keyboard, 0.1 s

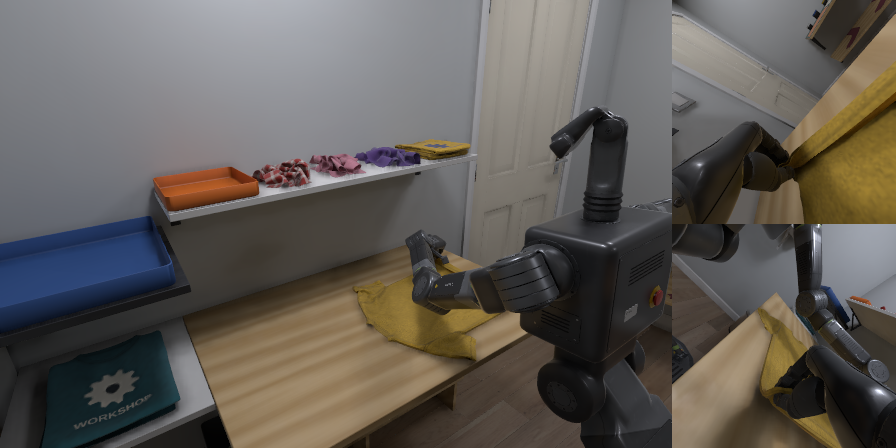R 531 659 1054, -37 93 2, -81 -32 -49, 0, tips 14 36 125, 20 49 125, 4 49 126, -13 47 122, -28 49 109. L 359 660 1333, 5 86 50, -75 37 -55, 0, tips 15 -39 125, 20 -52 126, 4 -49 126, -12 -47 122, -28 -49 109. Base. Camera 1493, -2 35 94, 100 5 0

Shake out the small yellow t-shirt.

R> d6 f4 w4 L> d6 f4 w3
